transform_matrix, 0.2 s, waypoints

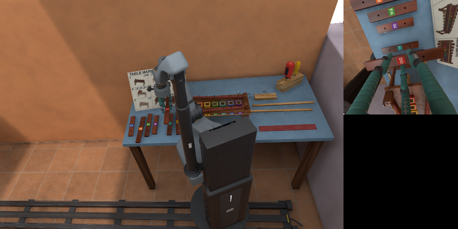R 485 150 160, -1 2 -100, 99 14 -1, 50. Base. Camera -670 317 1329, 68 -11 -73, -32 -94 -15
matrix: -0.137 0.991 -0.010 0.485 0.990 0.137 0.023 0.150 0.024 -0.007 -1.000 0.160; gripper: 0.050
base: 0.000 0.000 0.000

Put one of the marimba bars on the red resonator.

matrix: -0.137 0.991 -0.002 0.474 0.990 0.137 0.026 0.118 0.026 0.002 -1.000 0.215; gripper: 0.041
